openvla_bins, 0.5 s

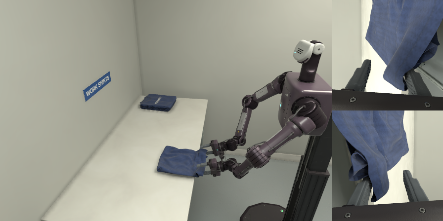R 269 291 1687, -90 24 37, -37 -85 -37, 50. L 222 387 1510, -90 24 37, 37 85 36, 54. Base. Camera 1909, -4 -88 -47

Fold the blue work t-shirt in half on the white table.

128 128 128 128 127 129 81 127 128 128 128 127 129 86 128 128 128
